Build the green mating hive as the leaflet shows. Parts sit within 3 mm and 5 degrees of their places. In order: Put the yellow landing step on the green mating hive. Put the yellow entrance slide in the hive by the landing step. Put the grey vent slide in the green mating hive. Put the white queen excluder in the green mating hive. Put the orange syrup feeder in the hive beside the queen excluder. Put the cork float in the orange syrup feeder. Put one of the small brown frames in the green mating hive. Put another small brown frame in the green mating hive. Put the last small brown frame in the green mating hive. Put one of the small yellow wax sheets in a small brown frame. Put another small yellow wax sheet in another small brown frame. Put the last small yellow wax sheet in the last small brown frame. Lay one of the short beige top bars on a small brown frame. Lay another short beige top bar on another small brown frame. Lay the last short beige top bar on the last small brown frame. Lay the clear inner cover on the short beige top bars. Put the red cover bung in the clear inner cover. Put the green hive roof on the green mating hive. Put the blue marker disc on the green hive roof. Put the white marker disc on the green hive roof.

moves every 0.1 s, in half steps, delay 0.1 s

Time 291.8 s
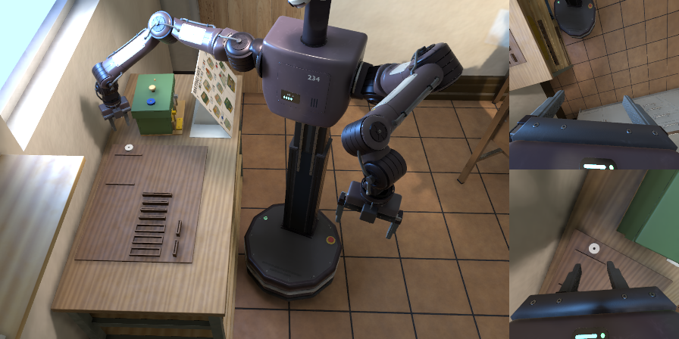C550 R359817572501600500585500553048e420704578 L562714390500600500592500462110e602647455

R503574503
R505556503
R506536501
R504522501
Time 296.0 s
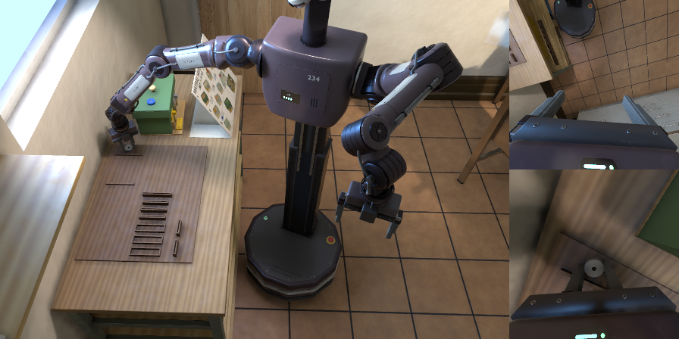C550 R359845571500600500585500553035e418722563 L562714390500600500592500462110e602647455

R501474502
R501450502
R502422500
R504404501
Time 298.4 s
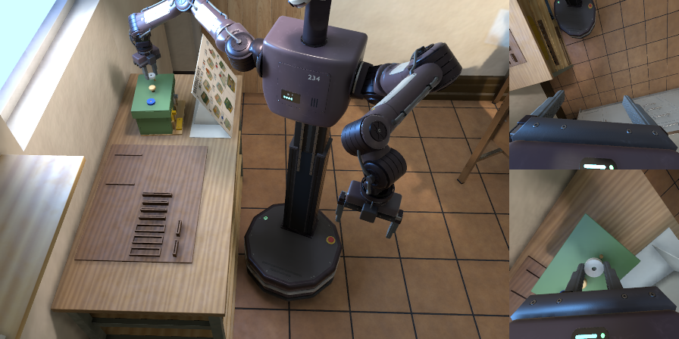C550 R384797637501600499569500572035e444689606 L562714390500600500592500462110e602648454

hold
R505498503
hold
hold
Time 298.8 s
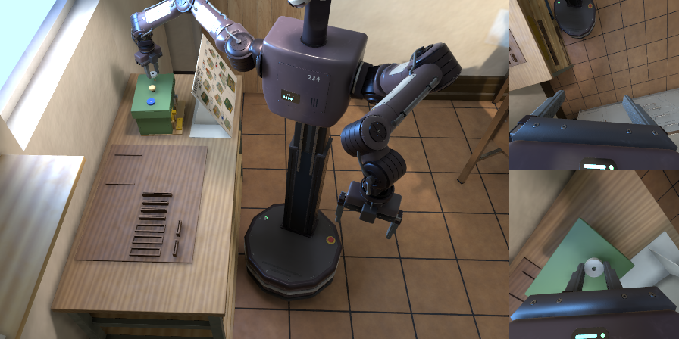C550 R384798640500600500568500573035e444689606 L562714390500600500592500462110e602648454

R504512501
R503526503
R502526500
R502522500
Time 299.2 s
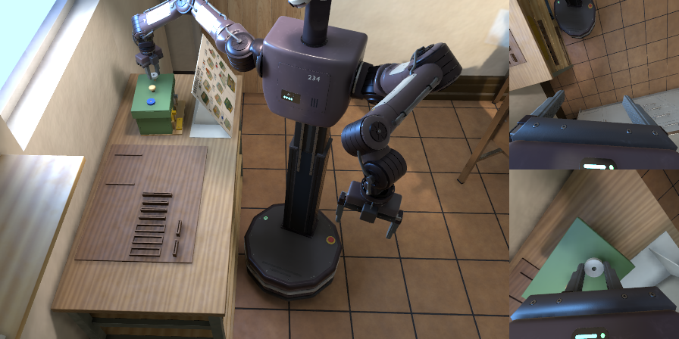C550 R385801640500600500568500573035e443692606 L562714390500600500592500462110e602648454

R504518501
R504516501
hold
hold
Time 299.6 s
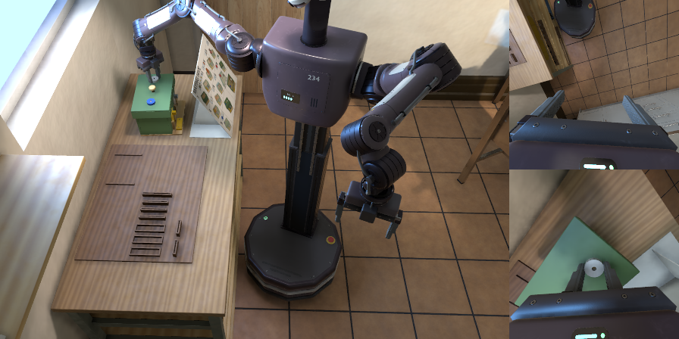C550 R385805640500600500568500573035e442695606 L562714390500600500592500462110e602648454

hold
hold
hold
R502500500
R503502503
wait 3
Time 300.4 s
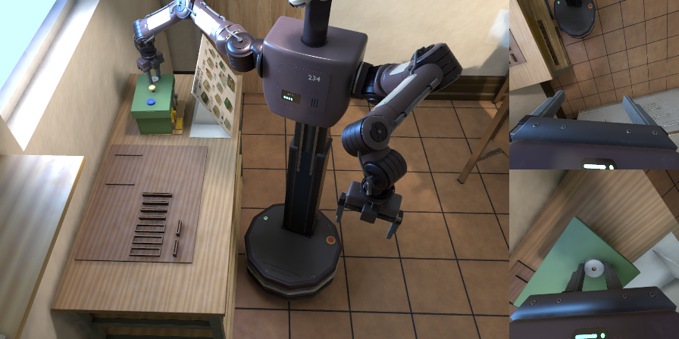C550 R385805640500600500568500573035e442695606 L563714390500600500592500462110e602647454

R501500502
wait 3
R504500501500500500510
hold
hold
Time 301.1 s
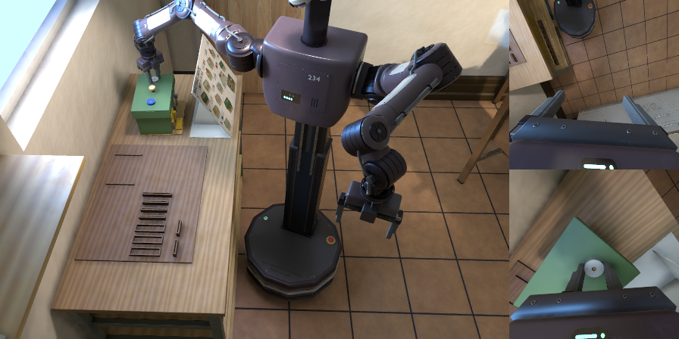C550 R385805640500600500568500573035e442695606 L562714390500600500592500462110e602647454

hold
hold
hold
hold
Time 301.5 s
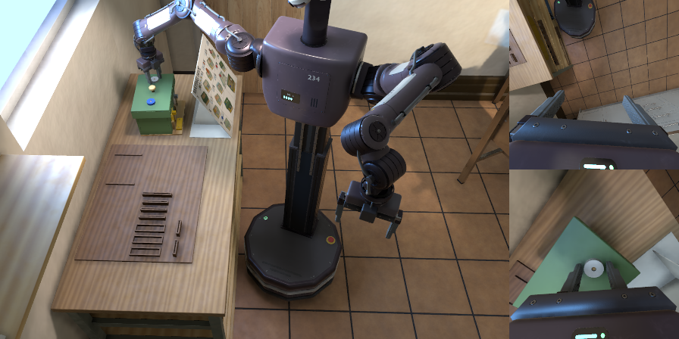C550 R385806640500600500568500573045e442695606 L562714390500600500592500462110e602648454

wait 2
R504476501
R503450503
R503430503
R504420501
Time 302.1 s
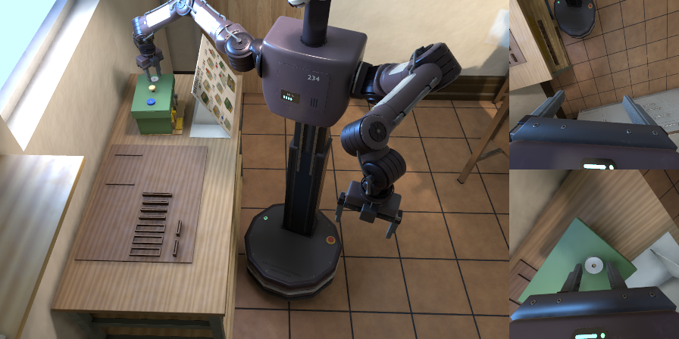C550 R385801640500600500568500573045e443691606 L562714390500600500592500462110e602648454

R502426499
R502440500
R502460500
R501476502
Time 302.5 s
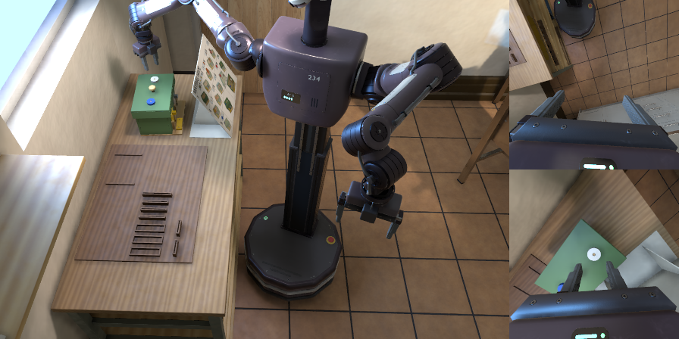C550 R385785640500600500568500573045e446681606 L563714390500600500592500462110e602648454

hold
hold
R504498501
hold
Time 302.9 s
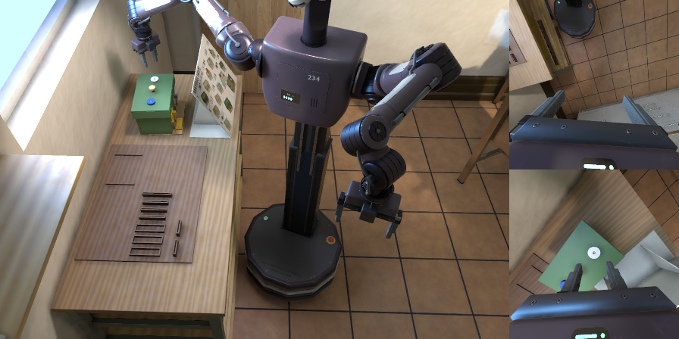C550 R385782640500600500568500573045e447679606 L562714390500600500592500462110e602648454

hold
hold
hold
hold
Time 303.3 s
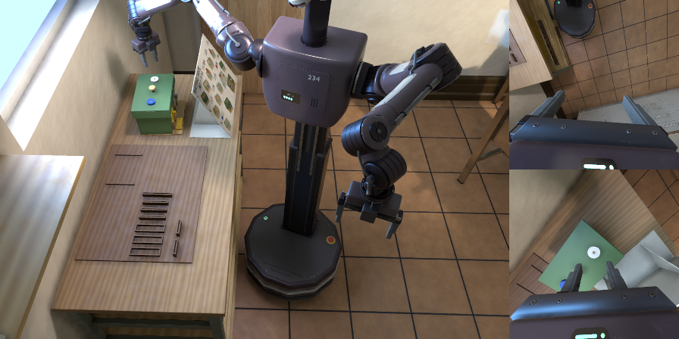C550 R385782640500600500568500573045e447679606 L562714390500600500592500462110e602648454

hold
hold
hold
hold
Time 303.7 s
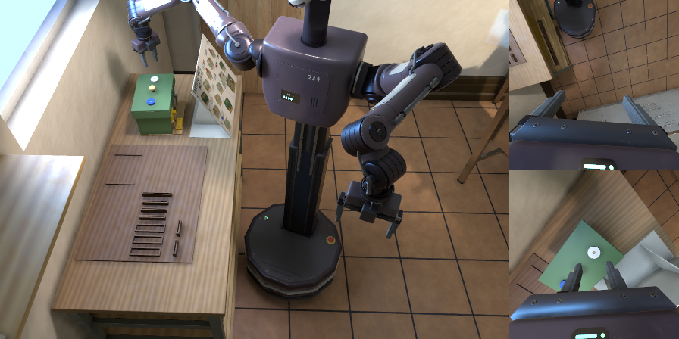C550 R385782640500600500568500573045e447679606 L562714390500600500592500462110e602648454

hold
hold
hold
hold
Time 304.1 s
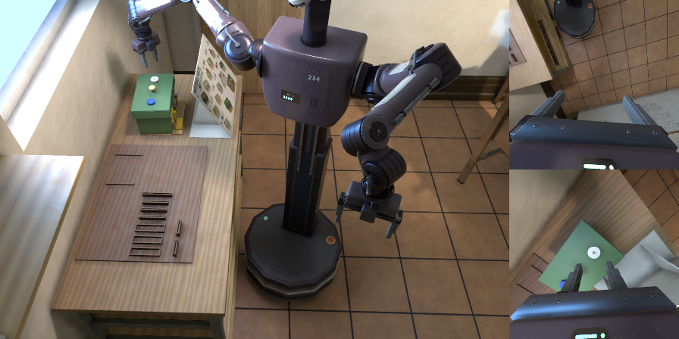C550 R385782640500600500568500573045e447679606 L562714390500600500592500462110e602648454

done
